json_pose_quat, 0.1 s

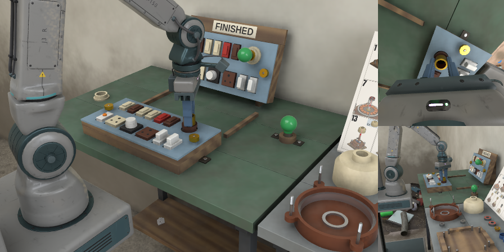R 408 -106 76, 0 0 -100, -86 -50 0, 29. Camera -325 -735 565, 67 58 -47, 64 -77 -4
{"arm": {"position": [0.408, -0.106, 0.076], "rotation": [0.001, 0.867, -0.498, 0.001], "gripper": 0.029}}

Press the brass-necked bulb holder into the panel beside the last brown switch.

{"arm": {"position": [0.408, -0.106, 0.071], "gripper": 0.018}}
